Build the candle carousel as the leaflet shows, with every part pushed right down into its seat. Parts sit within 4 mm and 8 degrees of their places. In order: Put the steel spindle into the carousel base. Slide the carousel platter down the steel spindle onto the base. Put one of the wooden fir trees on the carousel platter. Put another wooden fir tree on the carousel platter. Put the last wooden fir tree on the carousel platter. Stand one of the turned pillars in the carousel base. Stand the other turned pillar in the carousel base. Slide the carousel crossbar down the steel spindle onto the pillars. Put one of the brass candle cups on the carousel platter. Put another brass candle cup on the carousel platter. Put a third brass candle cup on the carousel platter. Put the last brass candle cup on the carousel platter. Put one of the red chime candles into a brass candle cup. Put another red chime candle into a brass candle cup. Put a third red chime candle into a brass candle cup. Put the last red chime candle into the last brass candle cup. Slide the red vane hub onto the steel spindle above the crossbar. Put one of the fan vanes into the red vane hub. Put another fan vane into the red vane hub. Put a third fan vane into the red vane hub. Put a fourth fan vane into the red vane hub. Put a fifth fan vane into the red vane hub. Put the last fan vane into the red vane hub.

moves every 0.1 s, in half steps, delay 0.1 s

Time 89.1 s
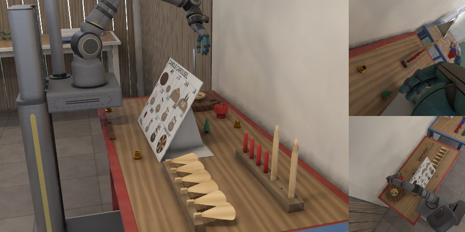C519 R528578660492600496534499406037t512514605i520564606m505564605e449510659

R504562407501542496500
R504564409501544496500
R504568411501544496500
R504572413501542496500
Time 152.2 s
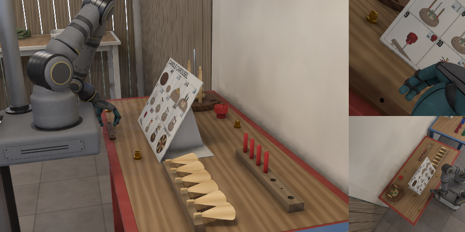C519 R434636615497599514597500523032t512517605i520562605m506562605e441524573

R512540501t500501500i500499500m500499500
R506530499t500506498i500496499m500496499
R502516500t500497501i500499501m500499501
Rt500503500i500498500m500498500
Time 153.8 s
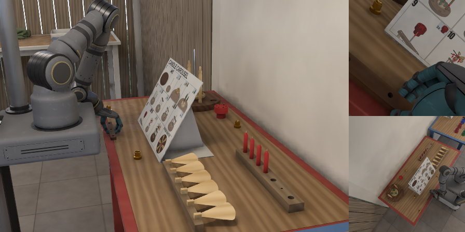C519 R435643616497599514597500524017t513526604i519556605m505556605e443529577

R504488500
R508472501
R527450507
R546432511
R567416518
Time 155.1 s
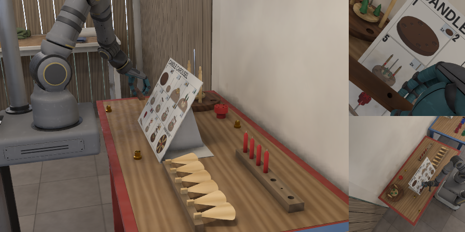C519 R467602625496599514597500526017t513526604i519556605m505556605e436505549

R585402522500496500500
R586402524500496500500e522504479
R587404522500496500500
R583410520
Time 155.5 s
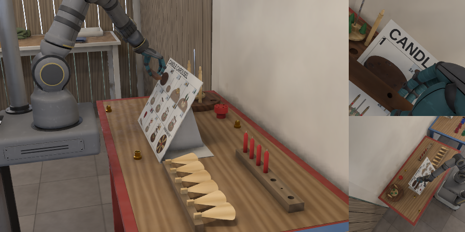C519 R483584630496599514596500528017t513526604i519556605m505556605e440505546

R575420519502496500500
R556438515
R537458510
R519478504
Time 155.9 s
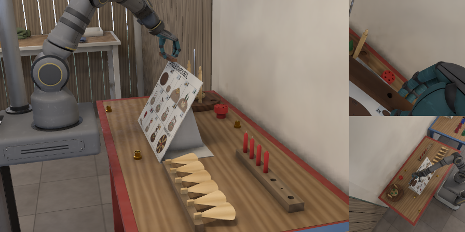C519 R495571634495599514595500530017t513526604i519556605m505556605e444508546

hold
hold
hold
B501503500
B505512499
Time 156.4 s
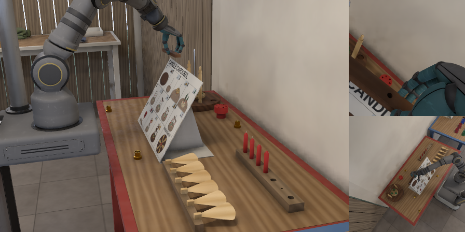C519 R497569634496599515595500530017t513526604i519556605m505556605e444508546

B511524499
B517537499
R503502506498500500500 B521547498
B523554497
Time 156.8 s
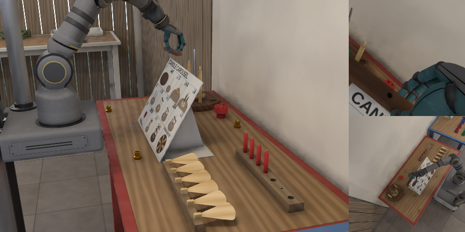C519 R499569646496599515596500529017t513526604i519556605m505556605e447508561

B525557497
B525557497
B524554498
B521548498
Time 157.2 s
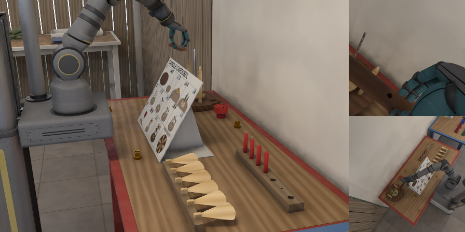C519 R504569671496599514596500529017t513526604i519556605m505556605e451508586

B517539498
B512527499
B506514499
hold
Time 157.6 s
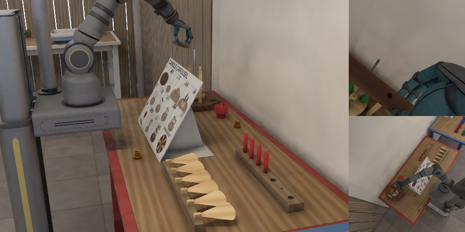C519 R507569687496599514596500528017t513526604i519556605m505556605e454508599

hold
hold
hold
Rt500516494m500493498
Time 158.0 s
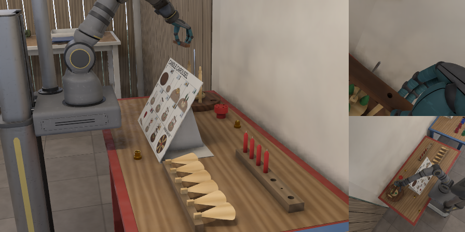C519 R507569686496599514596500528017t513526604i519556605m505556605e454508599

hold
hold
R509494507
R519492520
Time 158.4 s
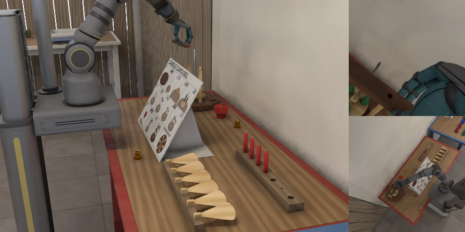C519 R507569686496599514596500528017t512527604i519556605m505557605e454508599

R536488541502498500500
R550488558504496499500
R562496566506496499500
R563508564506496499500
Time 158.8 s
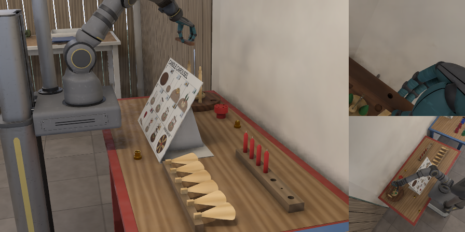C519 R514567694495599515596500530017t512527604i519556605m505557605e461516607

R551518547
R534522526
R516514510
Rt502515495i499491497
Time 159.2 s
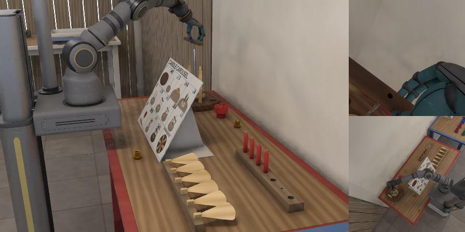C519 R522570703495598517595499531017t512527604i519556605m505557605e464525614

hold
hold
hold
R502500498
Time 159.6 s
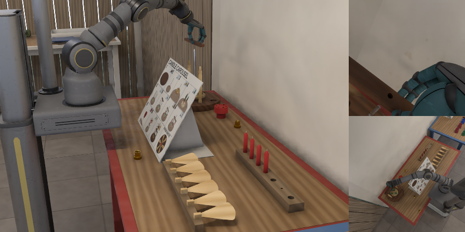C519 R523571703496598517595499531017t512527604i519556605m505557605e464525614

R502504498500502500500
R502508498
R500510498500504498500
R499512496
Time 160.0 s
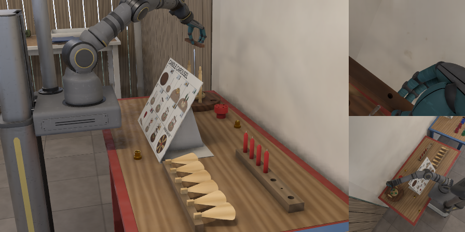C519 R523572703496598517595499530017t512526604i519555605m505556605e464525615

R499512496500504498500t503516495
R500512498500504498500
R500512498500504498500
R500512498
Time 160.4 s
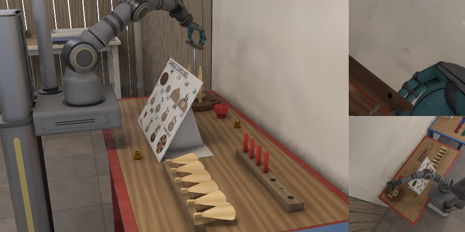C519 R523574703498599517596497528017t513526604i519556605m505556605e464525615

R500510498500502498500
R500508498
R500508498
R500506498
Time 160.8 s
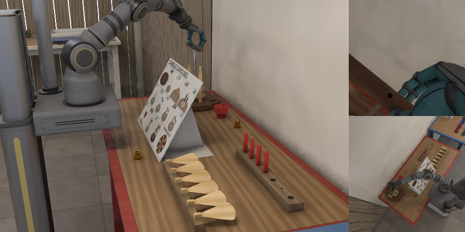C519 R523576703499599517596496526017t513526604i519556605m505556605e464525615

R502508498
R500506498
R500506498
R500504498
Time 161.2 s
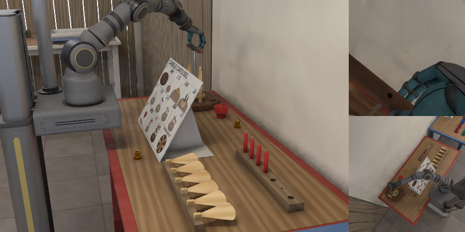C519 R523578703499599517596497526017t513526604i519556605m505556605e464525615

hold
hold
hold
R502502498
R502510498
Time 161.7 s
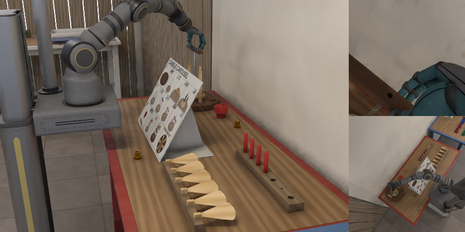C519 R523579703499599517596496526017t513526604i519556605m505556605e464525615

R502524498
R500536498498498500500
R502544498
R502548498498496500500e512518502
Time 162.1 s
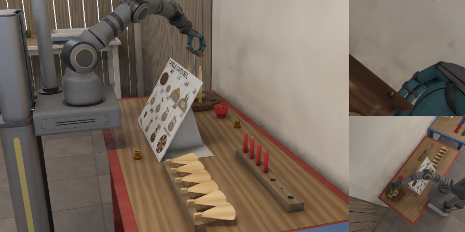C519 R523583703499599516596497527017t513526604i519556605m505556605e464526616

R502540498
R502530498498498500500
R500518498
R500510498
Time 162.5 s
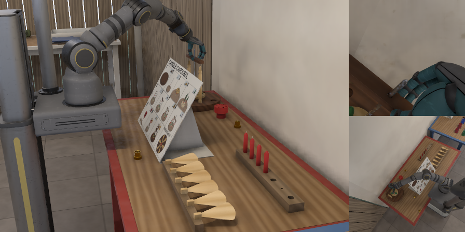C519 R523591703498599515596497529017t513526604i519556605m505556605e466529617

hold
hold
hold
R500500498
R500502498
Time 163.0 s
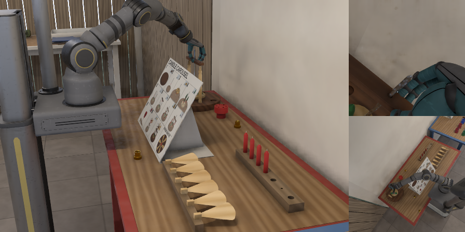C519 R523592703498599514596497529017t513526604i519556605m505556605e466530617

R500506498500500502500
R500508500
R500508500
R502506498
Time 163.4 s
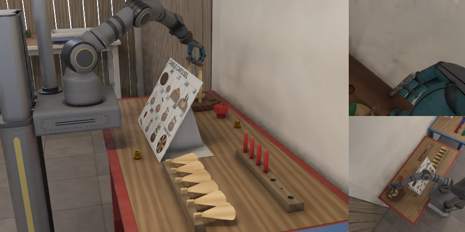C519 R523593703498599514596498529017t513526604i519556605m505556605e466530617

R502506498
R502508498
R500510498
R500510498
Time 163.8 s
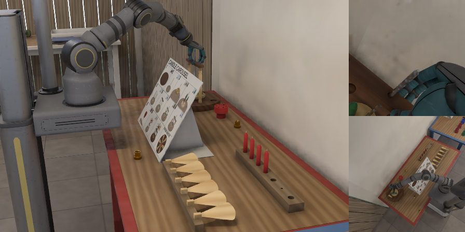C519 R523595703498599514596498529017t513526604i519556605m505556605e467531617

R499510496
R502512498
R502512498
R502510498
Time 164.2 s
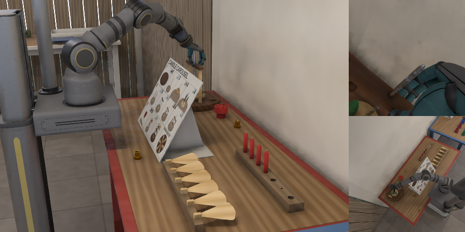C519 R523598703498599514596498529017t513526604i519556605m505556605e467532618

R500506498
hold
R500502498
hold
hold
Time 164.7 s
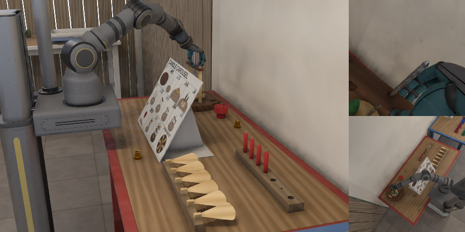C519 R523598703498599514596498529018t513526604i520556605m506556605e467532618

Rt501508498i500496499m500496499
R500500498t499500500i500500501m500499500
Rt500499500i500501500m500501500
Rt500499500i500502500m500502500
Rt500498500m500503500
Rt500498500i500503500m500503500
Rt500498500
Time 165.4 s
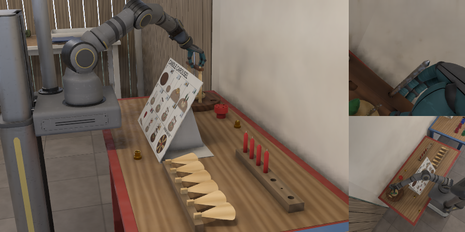C519 R523599703498599514596498529022t513524604i520558605m506559605e467532618

Rt500497500i500501500m500501500
Rt500497500
Rt500497500m500499500
hold
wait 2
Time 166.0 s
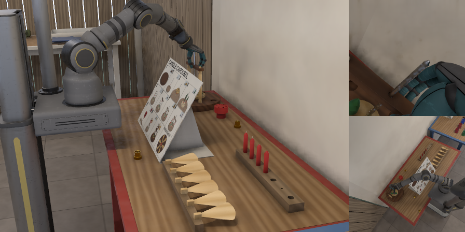C519 R523599703498599514596498529027t513520604i520560605m506559605e467532618

hold
R502486498t500496500i500504500m500504500
R502472498t500497500i500503500m500503500
R499456496
R497446492
R486450476
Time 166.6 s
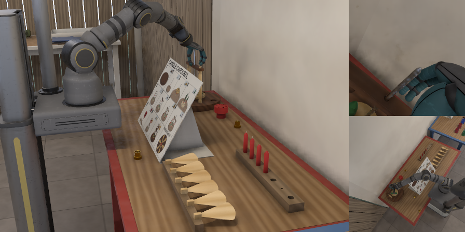C519 R523595703498599514596498529033t512517604i520563605m506562605e466530617

R472460457498500500500
R445476439496500499500e474432447
R424494430494502499500e460426447
R409518428492502499500
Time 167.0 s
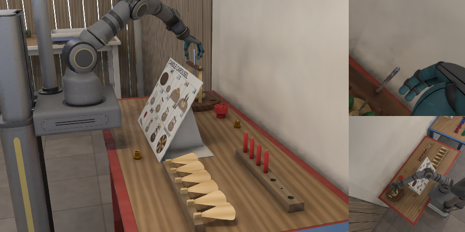C519 R516587695499599513596498529033t512517604i520563605m506562605e461518608

R404540435492502501500
R405558441492502501500
R406568447492504501500
R408574452492504499500
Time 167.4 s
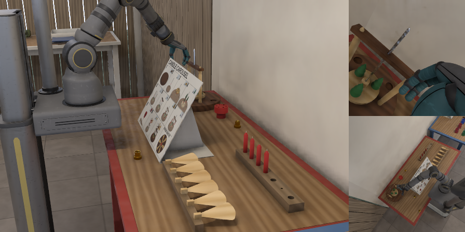C519 R499595683499600509596498527033t512517604i520563605m506562605e452509605

R411576454490504499500
R413580456490502501500e490504518
R415582455492502501500e499510522
R417584457494502501500
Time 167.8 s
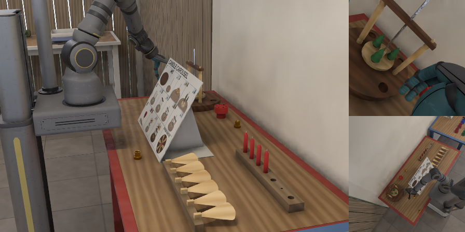C519 R483609675500600504597499525033t512517604i520563605m506562605e449509608

R418582459494502499500
R424580464
R435574467
R452558476
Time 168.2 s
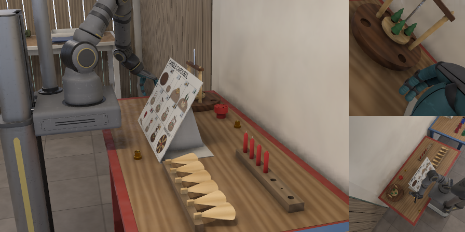C519 R468624668500600501597499524033t512517604i520563605m506562605e450513615

R469540484
R487520492
hold
hold
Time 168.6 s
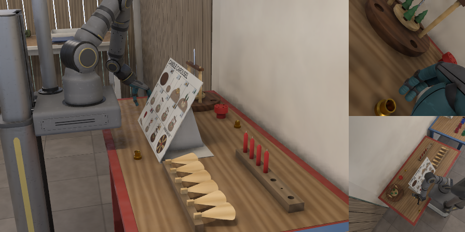C519 R463631665500600501597500524033t512517604i520563605m506562605e451517619

hold
R508506501
R512516502t500503500i500497500m500497500
R518530501i500498500m500498500
R518540501t501510499i500495499m500495499
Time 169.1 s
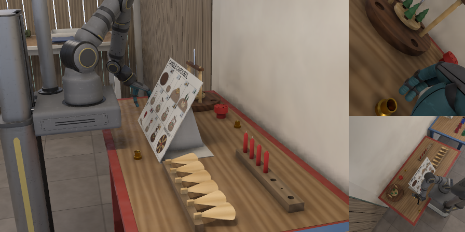C519 R464633665500600500597500524031t513518604i520561605m506561605e453519620

R514540500t500501500i500499500m500499500
R506530501500500500500t501507499i500495499m500496499
R502516500t500497500i500499500m500500501
hold
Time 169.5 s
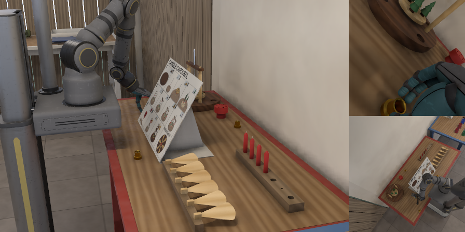C519 R466640666500600500597500524022t513523604i520558605m506558605e455524623

Ri500501501
Rt500501501i500499501m500497500
R500500498t500503500i500496500m500494499
Ri500494500
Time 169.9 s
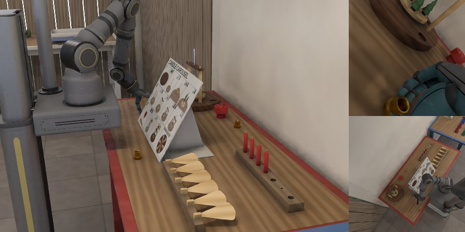C519 R466640666500600500597500524023t513521604i520557606m506557606e455524623

Rt500504500i500494500m500494500
Ri500495500m500495500
Rt500498500i500499499m500497500
Rt500506498i499496498m500498498
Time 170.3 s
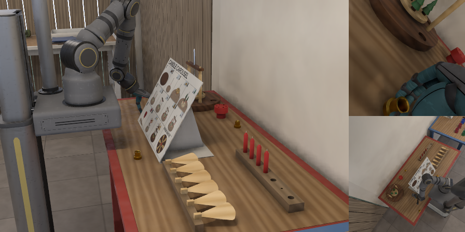C519 R466640666500600500597500524016t513523605i520552606m506551606e455524623

Rt501515496i499493498m499495497
Rt502521493i499491497m499493496
Ri499491497
Ri498489496m500491496
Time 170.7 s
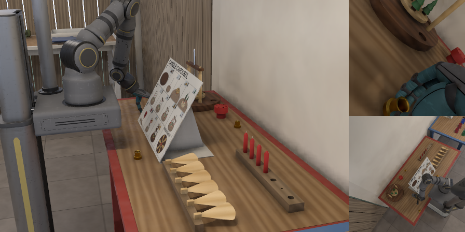C519 R466640666500600500597500524013t513525604i520552605m505551605e455524623

Rt501512497i498491498m500494498
hold
hold
R502488498t502513496
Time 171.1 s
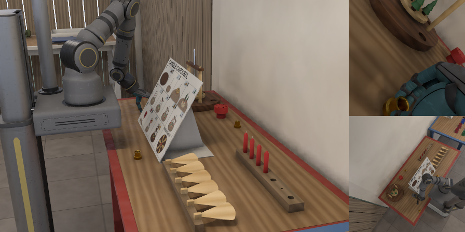C519 R466640666500600500597500524013t513525604i520551606m505550605e455524623

R506478501500502500500
R521464509500506500500
R539456519500510500500
R565446531500516500500t501515496i499491497
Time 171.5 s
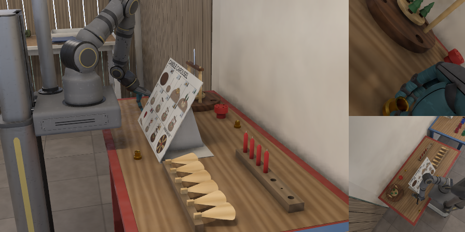C519 R468636667500600500598500522013t513525604i520551606m505550605e454521621

R584442541500524500500t502516494i498490496m500494497
R601446546500530500500t502518494i498489496m500493497
R608456548500532500500t502519493
R614478547500532500500i498489496
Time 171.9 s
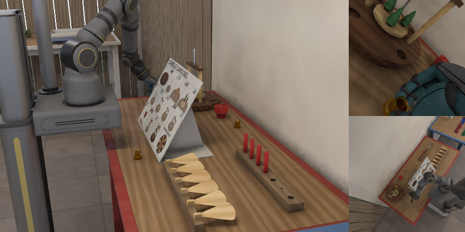C519 R483626675500600500600500507013t513525604i520551606m506550605e457521619

R615500544500530500500e541566520
R609520539500526500500
R597532533502520498500
R570532523502512498500
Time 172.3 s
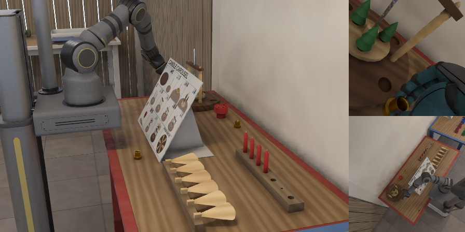C519 R503627683499600499599501488013t513525604i520551606m506550605e463534624

R542528514
R519516505
R506506501
hold
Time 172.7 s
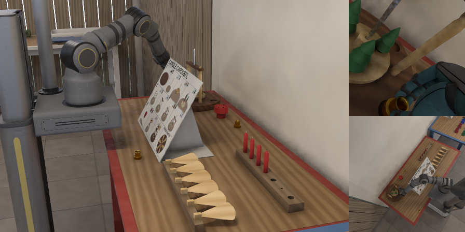C519 R511631686500600500599500485013t513525604i520551606m506550605e465540626

hold
hold
R500500498504500497500
R499502496505500495500
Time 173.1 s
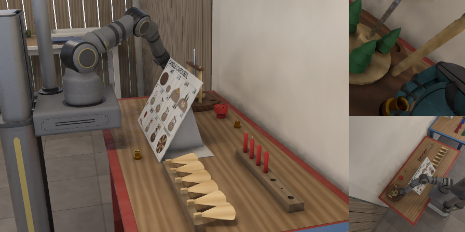C519 R511631686501600500599499485013t513525604i520551606m506550605e465540626

R499504496507500493500
R497504496507500493500
R497506496
R499506496
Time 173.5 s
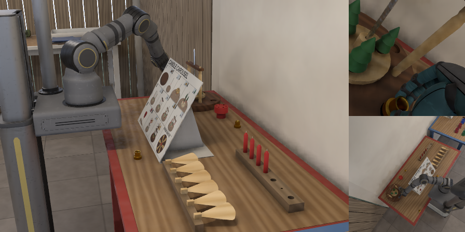C519 R511632686505600504599496485013t513525604i520551606m506550605e464538626

R502508498
R502506498
R500508498
R500508498
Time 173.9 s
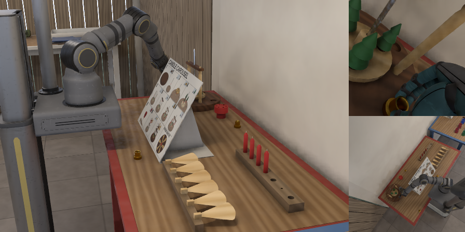C519 R511634686505600504599496485013t513525604i520551606m506550605e464539626

R500508500
R500504500
R500502498
hold
hold
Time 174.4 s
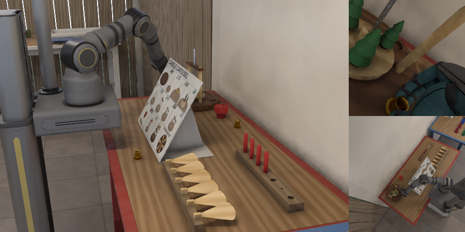C519 R511635686505600504599496485013t513525604i520552606m506550605e464540627

Rt501509497i499494498m499496498
Rt500499500i500499500m500499500
Ri500501500m500501500
Rt500499500i500502500m500502500
Rt500499500i500502500m500503500
Rt500498500i500503500m500503500
R502498500t500495500i500506499m500506500
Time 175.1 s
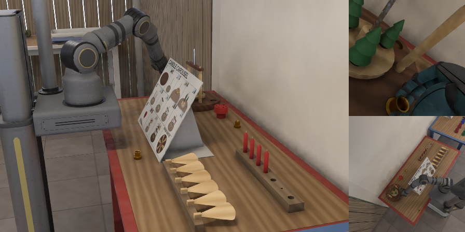C519 R511636686505600504599496485018t513523604i520554606m506553605e464540627

Rt500496500i500505499
Rt500499500i500503499
hold
hold
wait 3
